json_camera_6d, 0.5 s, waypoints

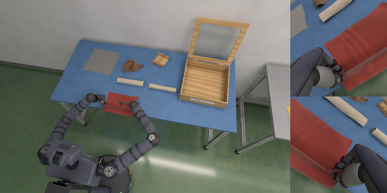R -111 109 1566, -13 63 76, 14 -75 65, 0, tips 15 36 124, 21 49 125, 4 47 126, -13 47 121, -27 48 110. L -359 67 1599, 10 67 73, -27 73 -63, 0, tips 15 -39 125, 21 -51 126, 3 -48 126, -13 -47 122, -28 -49 109. Base. Camera 2341, -4 -47 -88
{"right": {"position": [-0.111, 0.109, 1.566], "rotation": [-0.981, -0.191, -0.011, 0.139, -0.751, 0.645], "gripper": 0.000, "thumb": [0.015, 0.036, 0.124], "index": [0.021, 0.049, 0.125], "middle": [0.004, 0.047, 0.126], "ring": [-0.013, 0.047, 0.121], "little": [-0.027, 0.048, 0.110]}, "left": {"position": [-0.359, 0.067, 1.599], "rotation": [0.957, 0.138, -0.255, -0.273, 0.725, -0.632], "gripper": 0.000, "thumb": [0.015, -0.039, 0.125], "index": [0.021, -0.051, 0.126], "middle": [0.003, -0.048, 0.126], "ring": [-0.013, -0.047, 0.122], "little": [-0.028, -0.049, 0.109]}, "base": [0.000, 0.000, 0.000]}

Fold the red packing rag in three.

{"right": {"position": [-0.105, 0.100, 1.602], "rotation": [-0.974, -0.227, 0.005, 0.129, -0.537, 0.833], "gripper": 0.000, "thumb": [0.016, 0.045, 0.121], "index": [0.020, 0.041, 0.123], "middle": [0.004, 0.044, 0.124], "ring": [-0.013, 0.047, 0.121], "little": [-0.027, 0.048, 0.110]}, "left": {"position": [-0.353, 0.058, 1.634], "rotation": [0.966, 0.097, -0.240, -0.256, 0.516, -0.818], "gripper": 0.000, "thumb": [0.017, -0.060, 0.118], "index": [0.020, -0.040, 0.122], "middle": [0.005, -0.042, 0.123], "ring": [-0.013, -0.047, 0.122], "little": [-0.028, -0.049, 0.109]}, "base": [0.000, 0.000, 0.000]}
